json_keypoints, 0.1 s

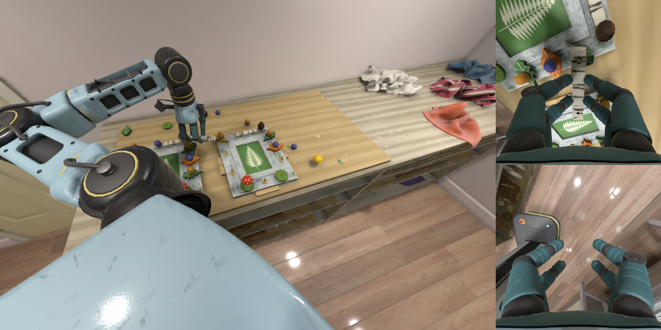R 308 -398 970, 0 0 -100, 19 -98 0, 40, tips 18 -28 131, 19 28 131, -19 28 131, -19 -28 131. L 264 474 951, 0 1 -100, 75 66 0, 14, tips 18 15 130, 19 -15 131, -19 -15 130, -19 15 130. Base. Head 46 53. Camera 102 54 1344, 41 43 -80, 72 -69 0
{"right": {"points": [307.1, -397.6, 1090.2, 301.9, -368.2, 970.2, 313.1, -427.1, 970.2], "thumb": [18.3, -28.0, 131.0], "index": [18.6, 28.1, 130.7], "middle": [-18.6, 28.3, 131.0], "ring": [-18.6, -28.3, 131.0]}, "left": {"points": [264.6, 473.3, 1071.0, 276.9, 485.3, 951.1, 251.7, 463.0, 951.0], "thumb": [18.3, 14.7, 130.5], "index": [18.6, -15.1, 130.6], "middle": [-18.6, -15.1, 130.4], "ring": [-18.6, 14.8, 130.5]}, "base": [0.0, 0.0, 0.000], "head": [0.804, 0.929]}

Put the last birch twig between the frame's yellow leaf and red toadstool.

{"right": {"points": [306.9, -397.8, 1090.1, 301.7, -368.4, 970.1, 312.9, -427.3, 970.1], "thumb": [18.3, -27.8, 131.1], "index": [18.6, 28.2, 130.6], "middle": [-18.6, 28.4, 130.9], "ring": [-18.6, -28.4, 130.9]}, "left": {"points": [275.1, 441.8, 1067.2, 284.3, 445.4, 947.2, 265.9, 437.7, 947.2], "thumb": [18.3, 7.7, 128.2], "index": [18.6, -3.4, 126.2], "middle": [-18.6, -4.6, 126.8], "ring": [-18.6, 3.5, 126.2]}, "base": [0.0, 0.2, -0.001], "head": [0.802, 0.929]}
